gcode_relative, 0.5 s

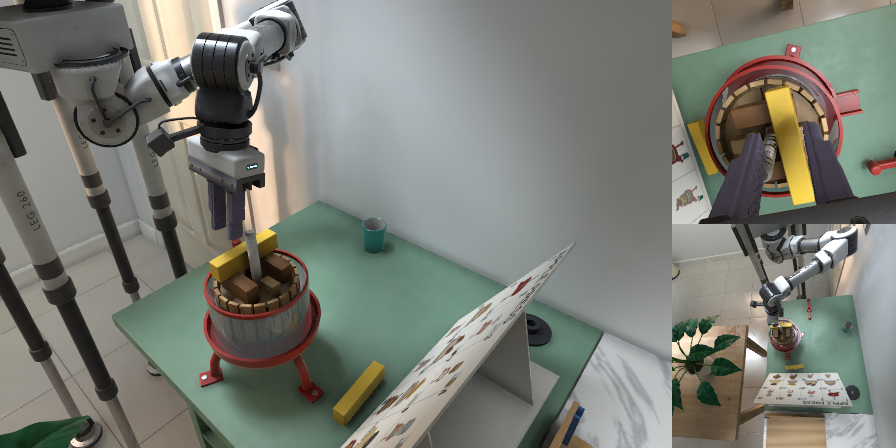R 612 -120 291, -4 -17 -99, -97 25 0, 29. Base. Camera 1012 -516 646, -40 73 -55, 88 47 -2

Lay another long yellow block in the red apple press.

G91 G1 X6.6 Y0.2 Z8.3 A-0.7 B-0.2 C0.0 S29.2
